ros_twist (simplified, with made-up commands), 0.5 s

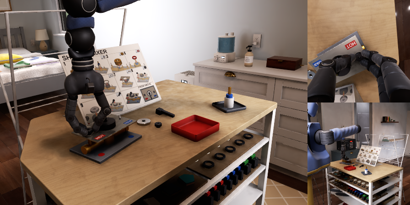R 790 178 91, 2 2 -100, 59 81 3, 12, tips 0 -19 176, 15 16 177, -15 15 177. Camera 233 694 420, 50 -80 -33, -85 -52 -4

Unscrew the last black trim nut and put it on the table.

twist: {linear: {x: 0.004, y: 0.001, z: 0.001}, angular: {x: -0.01, y: 0.00, z: 1.89}}
gripper: {position: 0.000}
thumb: {thumb_x: 0.000, thumb_y: 0.000, thumb_z: 0.000}
index: {index_x: 0.000, index_y: -0.003, index_z: -0.001}
middle: {middle_x: 0.000, middle_y: 0.000, middle_z: 0.000}
